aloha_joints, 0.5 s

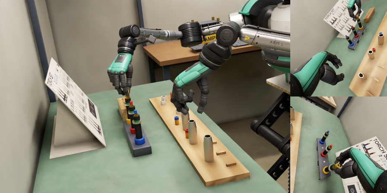R joints 86 27 -64 65 83 -70 -18, 648 -91 140, -1 -1 -100, 63 77 -2, 6, tips 14 37 124, 24 60 125, 6 57 125, -10 40 62, -21 39 56. L joints 86 73 -66 106 90 -67 2, 522 286 179, 0 0 -100, -87 50 1, 23, tips 15 -27 124, 24 -66 126, 7 -65 126, -10 -40 66, -21 -39 59. Torso joints 251. Base. Camera 774 1106 519, -15 -93 -32, -97 20 -12
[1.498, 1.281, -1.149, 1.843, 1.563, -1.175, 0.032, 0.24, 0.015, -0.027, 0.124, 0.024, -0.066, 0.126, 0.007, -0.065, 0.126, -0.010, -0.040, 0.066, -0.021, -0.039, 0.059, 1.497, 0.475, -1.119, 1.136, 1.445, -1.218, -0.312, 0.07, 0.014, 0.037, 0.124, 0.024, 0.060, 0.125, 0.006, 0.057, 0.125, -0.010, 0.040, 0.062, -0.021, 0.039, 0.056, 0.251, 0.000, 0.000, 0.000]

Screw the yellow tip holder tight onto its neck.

[1.498, 1.280, -1.150, 1.840, 1.563, -1.175, 0.030, 0.24, 0.015, -0.027, 0.124, 0.024, -0.066, 0.126, 0.007, -0.065, 0.126, -0.010, -0.040, 0.066, -0.021, -0.040, 0.058, 1.560, 0.441, -1.293, 1.365, 0.862, -1.429, 1.025, 0.00, 0.017, 0.052, 0.119, 0.022, 0.053, 0.123, 0.006, 0.051, 0.122, -0.009, 0.041, 0.057, -0.021, 0.041, 0.052, 0.251, 0.000, 0.000, 0.000]
